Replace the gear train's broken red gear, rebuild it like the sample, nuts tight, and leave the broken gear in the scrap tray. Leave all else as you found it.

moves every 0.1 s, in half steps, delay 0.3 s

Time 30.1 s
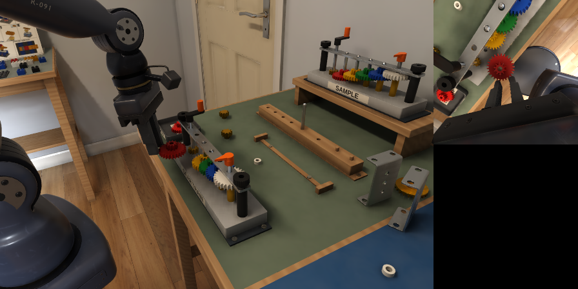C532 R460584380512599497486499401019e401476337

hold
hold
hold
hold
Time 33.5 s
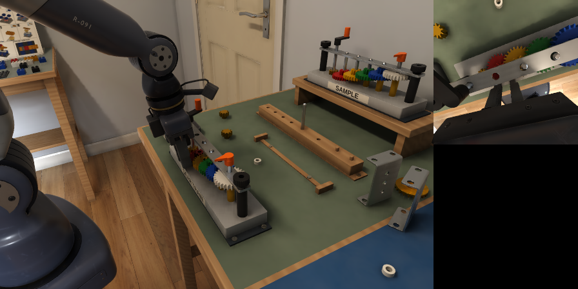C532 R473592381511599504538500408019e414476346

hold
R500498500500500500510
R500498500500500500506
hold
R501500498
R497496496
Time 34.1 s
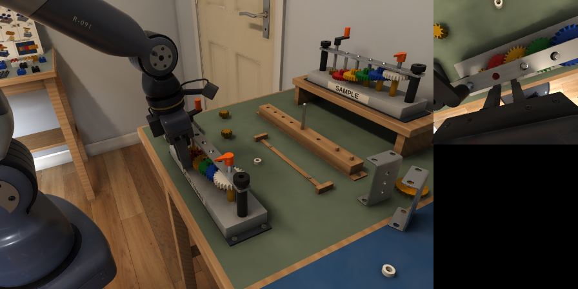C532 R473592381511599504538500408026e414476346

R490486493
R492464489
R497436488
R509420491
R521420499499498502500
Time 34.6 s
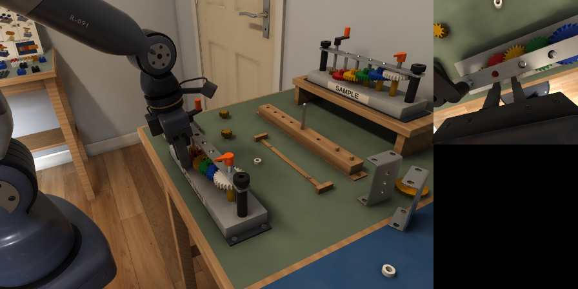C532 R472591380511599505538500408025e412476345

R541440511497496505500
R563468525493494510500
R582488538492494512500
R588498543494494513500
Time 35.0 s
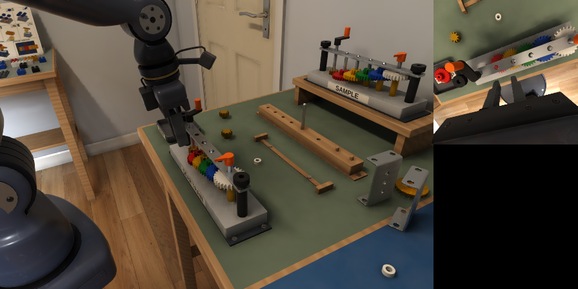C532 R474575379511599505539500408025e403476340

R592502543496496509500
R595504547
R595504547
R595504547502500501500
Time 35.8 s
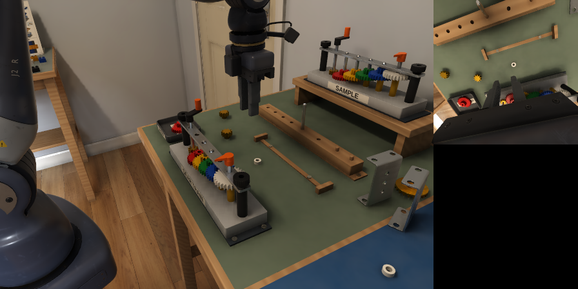C532 R511572397500600499543500410025e440484359

R582504541
R568508534
R547514522
R524522511
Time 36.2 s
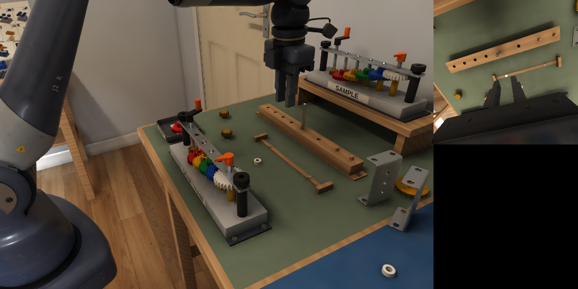C532 R532573407499600499543500410025e458498369

R505518503
hold
R498500499
hold
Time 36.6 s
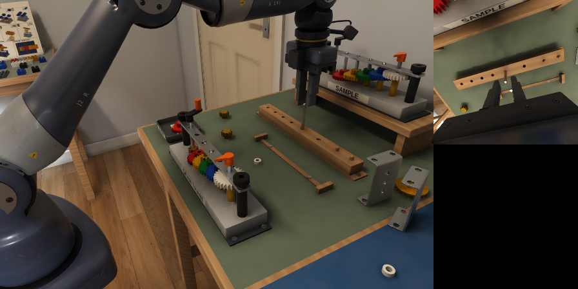C532 R543577412499600500543500410025e468509374

hold
hold
hold
R496498498
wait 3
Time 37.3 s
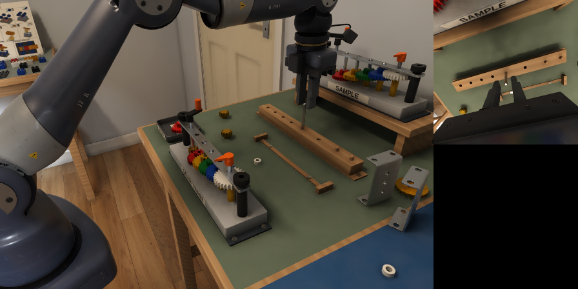C532 R543578413500600500543500410025e468509374

R499498497500500500482
hold
R498498499
hold
hold
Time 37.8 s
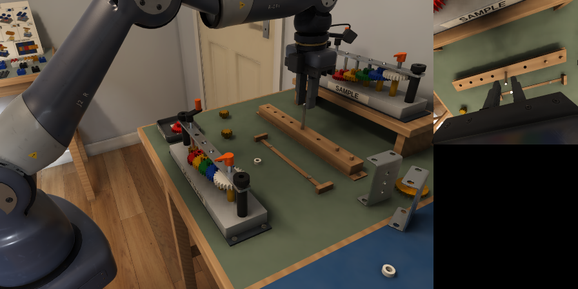C532 R542578412500600500543500410025e468508374

R499498497500500500497
hold
hold
R498488499
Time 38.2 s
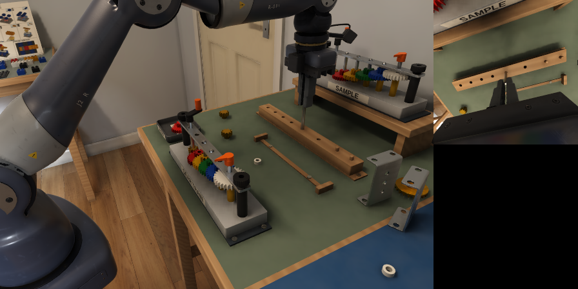C532 R542578413500600500543500410006e468509374

R498468499
R496444498
R496424498
R484426492
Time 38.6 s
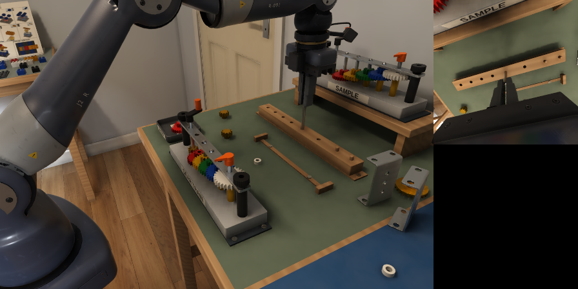C532 R542577412500600500543500410006e468508374

R462446482
R438466471
R417474461
R402478454
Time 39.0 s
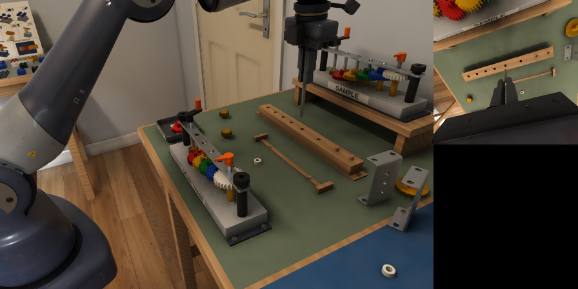C532 R540562412500600500543500410006e466506373

R399480453
R399480453
R400480453
R400480453
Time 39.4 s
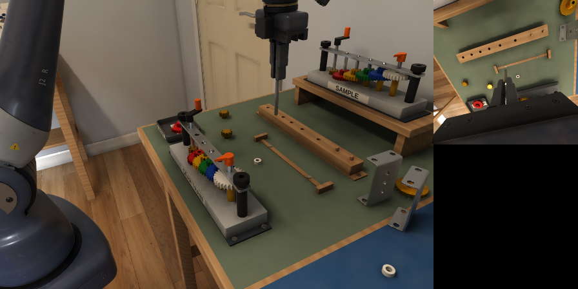C532 R522557403500600500543500410006e450491365

R400480453
R406482456
R411482458
R428486466
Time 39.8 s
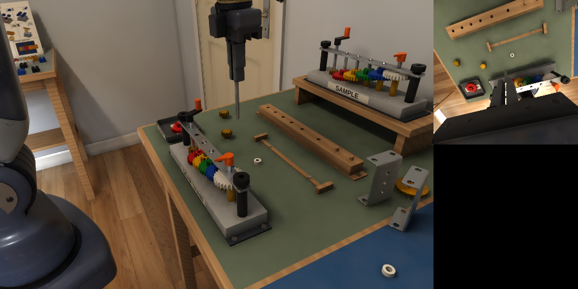C532 R500553393500600500543500410006e429480354

R451490477
R473494487
hold
hold
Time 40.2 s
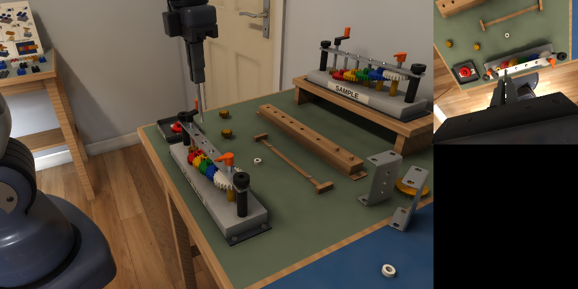C532 R483550385500600500543500410006e411476344

hold
hold
hold
hold
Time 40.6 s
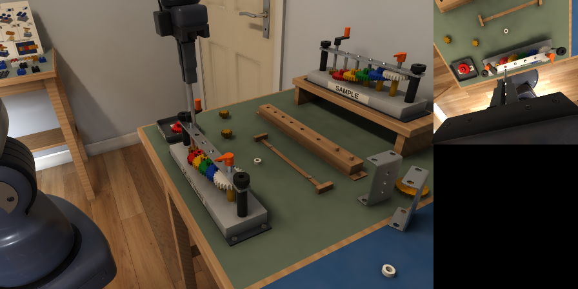C532 R480549384500600500543500410006e408476342

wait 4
R504514502499500497500
R505530503
R504532502
R503528499
R501528498
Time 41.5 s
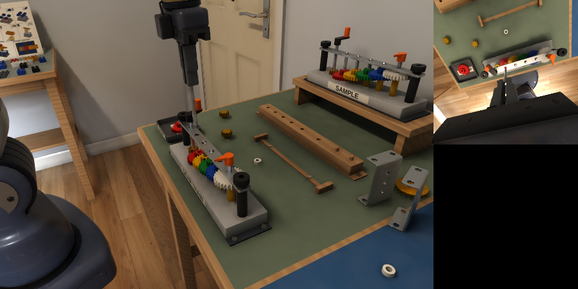C532 R481551385501600499543499410006e409476343

R500530500
R500534500
R501536498
R501530498
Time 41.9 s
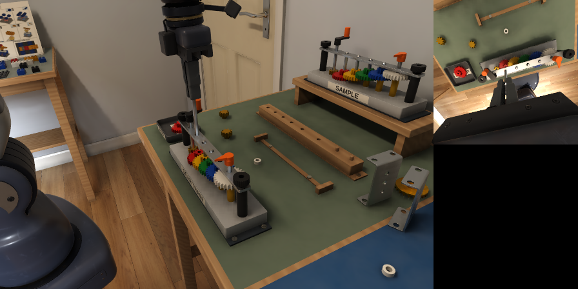C532 R481558385501600499543499410006e410476344

R500524500
R500522500
R501524498
R501524498
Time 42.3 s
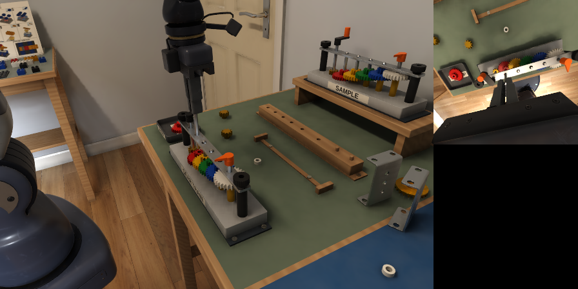C532 R481565385501600499543499410006e412476345

R501524498
R501524498
R501526498
R501534498
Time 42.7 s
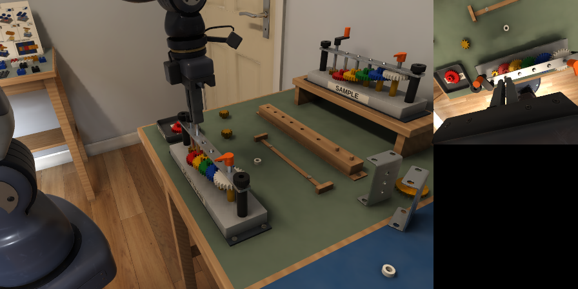C532 R481571385501600499543499410006e414476346

R501540498
R501532498499500502505
R499522497
hold
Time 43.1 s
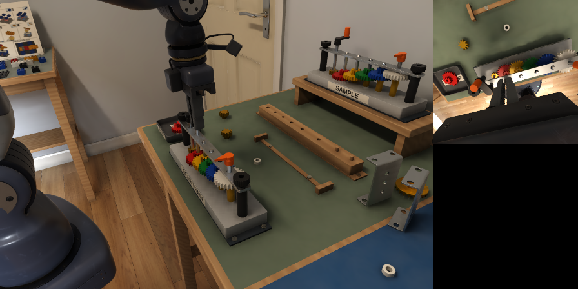C532 R481574385501600500543499410007e416476347

R499512497
hold
hold
R499506497499500502510
R499502497499500502507
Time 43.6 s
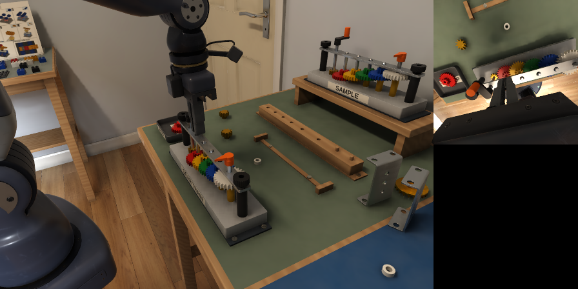C532 R481576385501600500543499410007e417476347

R499500497
R500496500
R500486500
R500478500
R500478500
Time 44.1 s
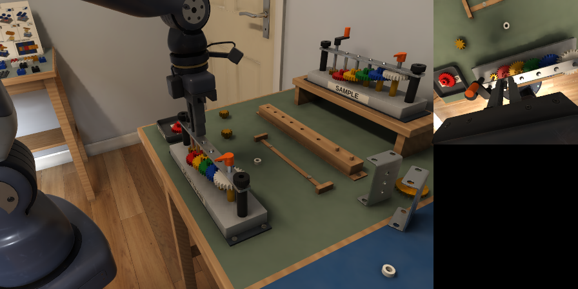C532 R481576384500600500543500410014e417477348

R500482500
R500490500
hold
hold
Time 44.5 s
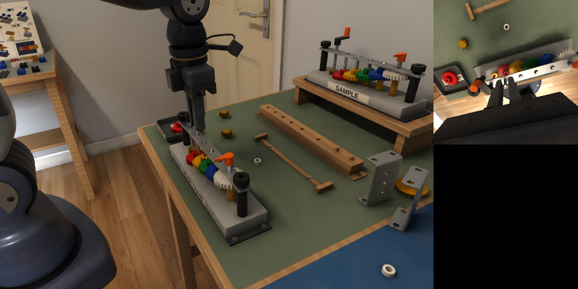C532 R481573385500600499543499410014e415476347

R501500498500500500493
hold
hold
hold
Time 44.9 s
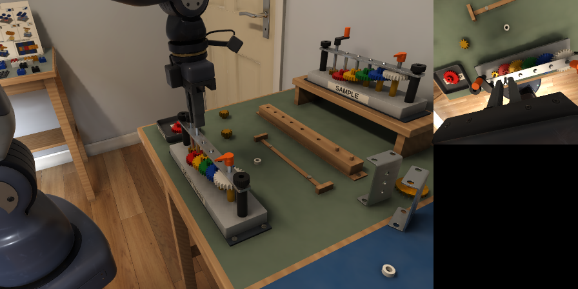C532 R481572385500600499543499410013e415476346

hold
R500500500500500500497
R498498499
R498498499501500498500
R498496499502500496500
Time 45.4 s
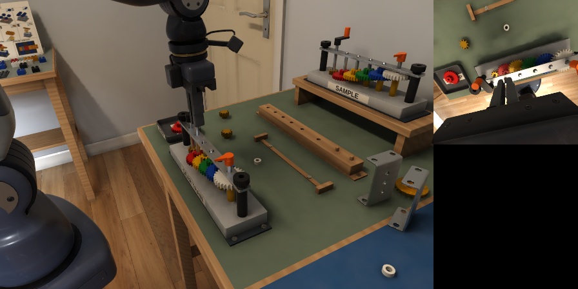C532 R481572385500600499543499410006e415476346

R500498500502500496500
R501498498
R501500498501500498500
hold
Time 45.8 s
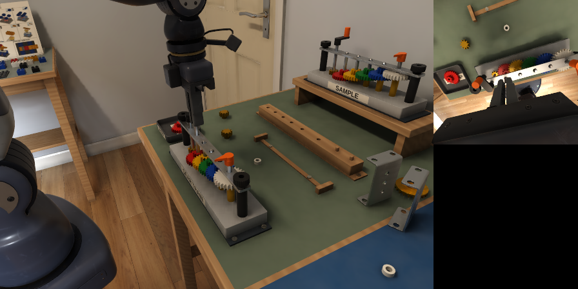C532 R481571385502600500543499410006e414476346

R498500499
hold
hold
hold
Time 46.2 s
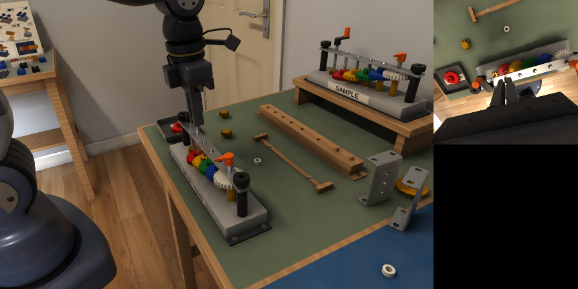C532 R481571385503600501543499410006e413476346

R500504500
R500512500
R500520500
R500522500
R500522500499500502500
R500518500
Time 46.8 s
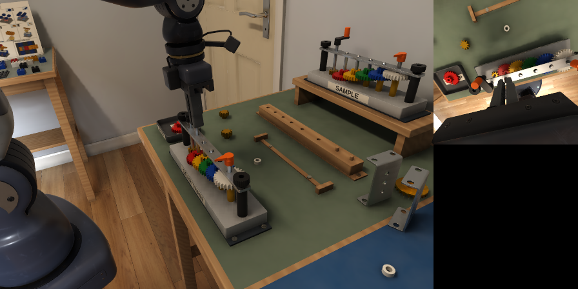C532 R481573385503600501543499410006e414476346

R501512498
R501504498
hold
hold
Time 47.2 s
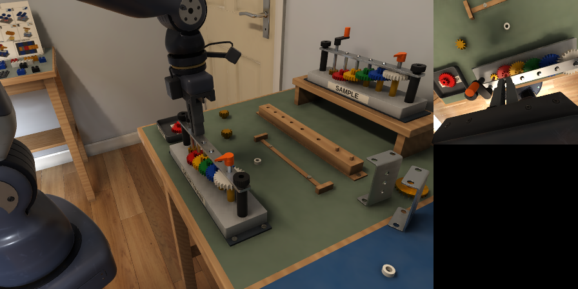C532 R481577385502600500543499410006e416476347

R500500500500500500512
hold
hold
hold
R500492500
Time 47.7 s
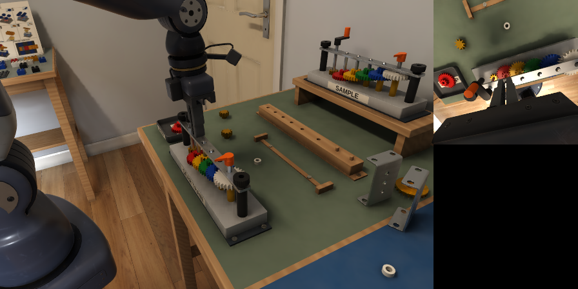C532 R481577385502600500543499410008e417476347

R500476500499500502500
R491452496
R473428492499500502500
R461422488
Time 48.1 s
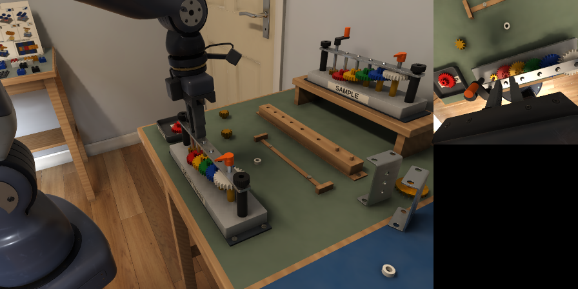C532 R481577385502600500543499410018e416476347

R457426489
R463442489
R473462492
R485480495
